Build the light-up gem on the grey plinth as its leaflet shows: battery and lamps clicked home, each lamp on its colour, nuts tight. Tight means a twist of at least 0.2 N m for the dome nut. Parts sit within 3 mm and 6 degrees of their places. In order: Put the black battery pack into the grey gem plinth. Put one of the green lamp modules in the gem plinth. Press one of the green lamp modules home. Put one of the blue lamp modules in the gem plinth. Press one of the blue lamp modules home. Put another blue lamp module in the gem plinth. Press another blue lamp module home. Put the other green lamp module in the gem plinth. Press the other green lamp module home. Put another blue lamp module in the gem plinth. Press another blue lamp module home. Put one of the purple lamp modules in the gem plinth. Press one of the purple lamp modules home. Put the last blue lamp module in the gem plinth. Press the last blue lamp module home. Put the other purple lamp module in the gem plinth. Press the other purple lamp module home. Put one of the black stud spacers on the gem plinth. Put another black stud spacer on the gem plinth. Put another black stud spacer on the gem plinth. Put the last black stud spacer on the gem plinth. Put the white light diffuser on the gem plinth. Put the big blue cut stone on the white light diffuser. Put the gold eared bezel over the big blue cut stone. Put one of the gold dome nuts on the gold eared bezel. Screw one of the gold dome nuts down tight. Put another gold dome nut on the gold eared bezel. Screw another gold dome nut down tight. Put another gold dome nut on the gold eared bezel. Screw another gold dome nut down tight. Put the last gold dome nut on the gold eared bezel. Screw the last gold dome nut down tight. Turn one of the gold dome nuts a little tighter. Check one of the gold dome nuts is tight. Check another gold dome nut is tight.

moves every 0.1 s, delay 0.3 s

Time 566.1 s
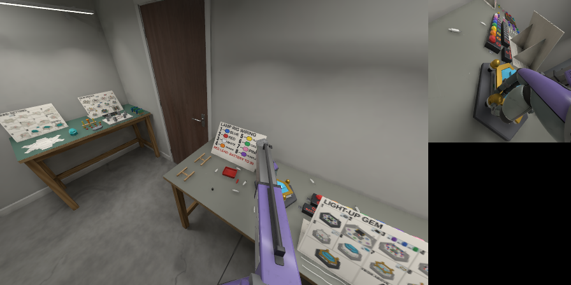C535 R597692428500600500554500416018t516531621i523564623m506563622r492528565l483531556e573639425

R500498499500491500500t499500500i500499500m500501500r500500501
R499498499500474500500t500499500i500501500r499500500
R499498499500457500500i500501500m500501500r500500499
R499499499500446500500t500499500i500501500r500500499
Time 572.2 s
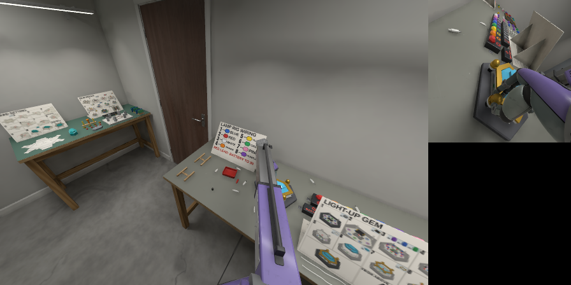C535 R597692428500600501554500416017t516532622i525563623m506563622r492528565l483531556e573639425

R499499499500445500500t500499500m500501500r500499500l500499500
R500499499501442499500i500501500m500501500l500500501
R500499499501442499500t500496500i500504500m500504500
R500499499501442499500m500504499
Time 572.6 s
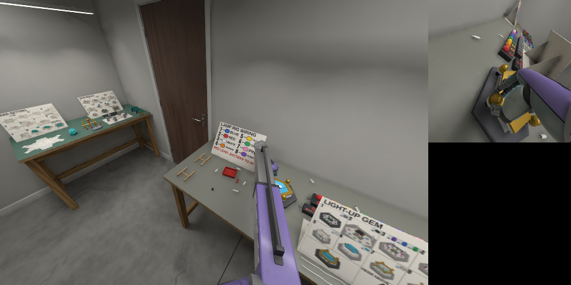C535 R597691428499600500582501443021t516530622i525566623m506566623r492528565l483531556e569639419

R500499499501443499500
R500499498501442500500r500501503l500500502
R500499498501442500500t499500500i499500500r500500503l500500508
R501498498502442500500t499500500m500500501r500502507l500499508
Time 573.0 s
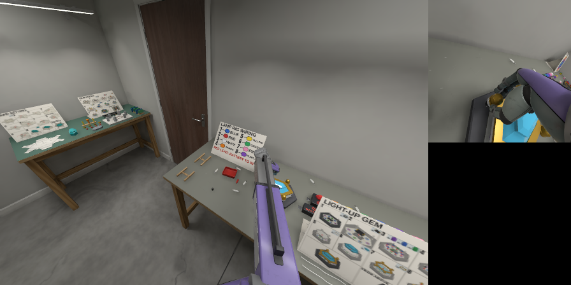C535 R597691429500600499599500516028t516526622i525569623m506569623r492528566l483531556e565638399

R501499499502442500500l499501507
R502498499502443500500l500501504
R502499500501443501500r500501503
R502499500501442501500r500501503l500501502
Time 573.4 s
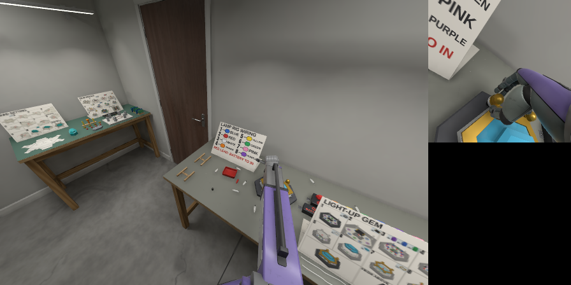C535 R597692428500600499560501580029t515526622i524570623m506570623r492529571l483530563e573638382

R501499500501442501500r499501503l500501502
R501498500501442501500r499501503l500501505
R501498500501442502500
R501499500500442502500
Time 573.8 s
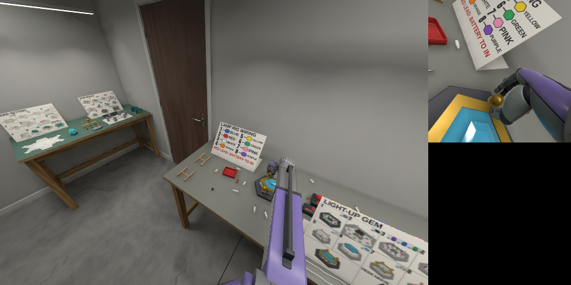C535 R597692428501600499488501599029t515526622i524570623m506570623r492531575l482532566e590638379

R500499500499442501500
R500499500499445501500
R500499500499463501500
R500499500499483502500
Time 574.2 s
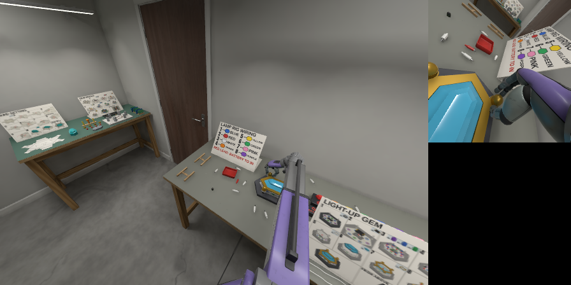C535 R597691428501600501423500563029t515526622i524570623m506570623r491532579l482532570e607639389

hold
hold
R500499499
Rt500503500i500495500m500496500
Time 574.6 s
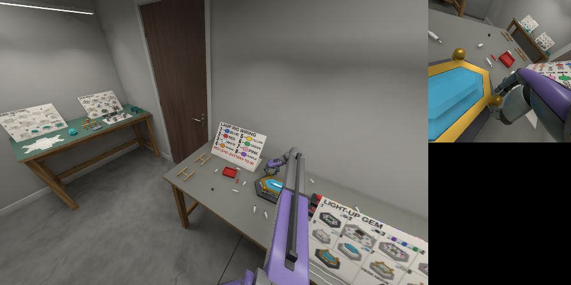C535 R597691428500600501403500526029t515526622i524570623m506570623r491532579l482532570e613639402

R500499499500501500500t500505500i500493500m500494500
Ri500493499m500494500
Rt500499500i500494499m500494500
R499499499500502500500t500503499i499498500m500499499
R500499499500503500500t501510497i499496499m500497498r500499496l501500498
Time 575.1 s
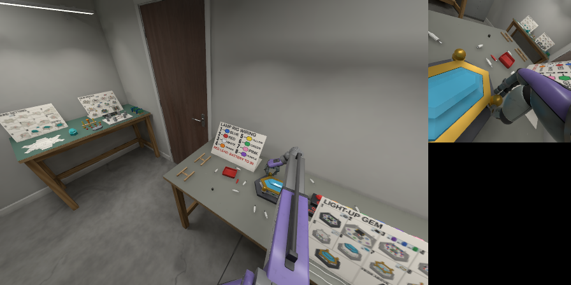C535 R597691428500600500403500526023t515528622i524566623m506567623r491532579l482532570e613639403

R500499499500515500500t502516495i499494499m500495497l501499496
R500499500500534500500t502516495i499492499m500494498
R499499499500550500500t502513496m500495498r500499496l501499496
R499499499501557500500t502514495r501499496l502500496
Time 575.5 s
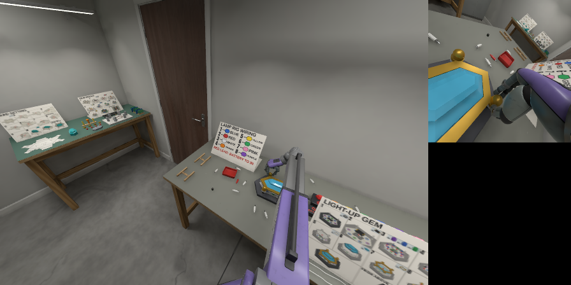C535 R597691428500600500404500528020t515528622i524563623m506563623r491531578l482532570e613639402

R499499499501559500500t503515495m499495498r501499496
R499499499501559500500r500499496l501500496
R499499499500558499500r500499496l500499496
R499499499500558499500
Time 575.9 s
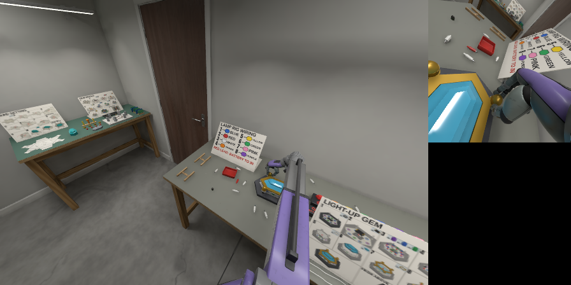C535 R597692429500600500433500574018t514529622i524562623m506562622r491530574l483531564e607639389

R499499499501558499500r500499496l500500497
R499498499501558499500
R499498499501558499500t505514495i498492498r500500496
R499499499500558499500
